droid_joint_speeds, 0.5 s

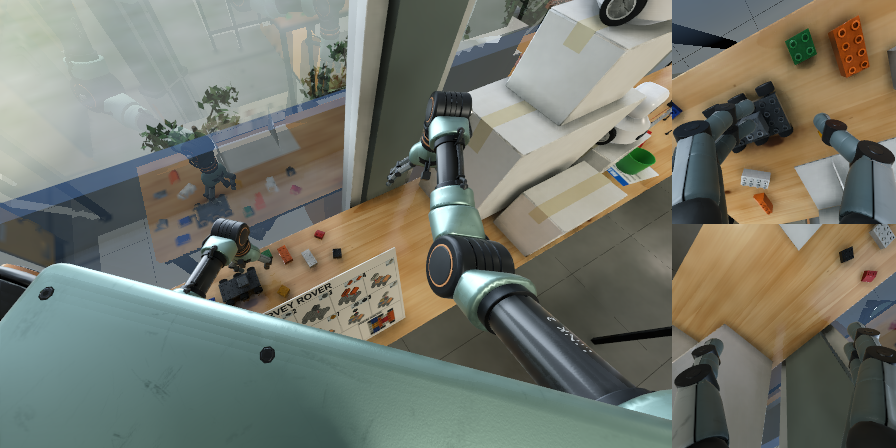R joints 43 -17 58 -12 -102 -81, 614 -90 334, 0 0 -100, 0 100 0, 126, tips 0 -75 146, 12 74 147, -12 74 147. L joints -9 17 85 16 -76 103, 356 350 89, 0 1 -100, 25 -97 -1, 62, tips 0 41 145, 12 -39 147, -12 -39 147. Torso joints 924. Base. Camera 117 17 928, 47 11 -87, 24 -97 0

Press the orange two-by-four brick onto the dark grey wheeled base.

[-0.01, 0.00, 0.01, 0.00, 0.00, 0.00, 0.00, 0.000, 0.000, 0.000, 0.000, 0.000, 0.000, 0.000, 0.000, 0.000, 0.49, -0.31, -0.58, -0.30, 0.10, -1.54, 0.38, 0.000, 0.000, 0.000, 0.000, 0.000, 0.000, 0.000, 0.000, 0.000, 0.000, 0.000, 0.000, 0.000]
